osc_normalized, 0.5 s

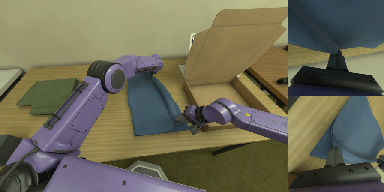R 397 -111 42, 17 48 -86, 29 82 50, 4. L 750 122 36, 58 31 -76, -14 95 27, 6. Base. Head 12 52. Camera 124 15 546, 60 13 -79, 21 -98 0

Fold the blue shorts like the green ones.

[0.005, -0.014, -0.031, 0.000, 0.000, 0.000, 0.93, 0.004, -0.007, -0.016, 0.000, 0.000, 0.000, 1.00, 0.000, 0.000, 0.000, 0.000, 0.000]
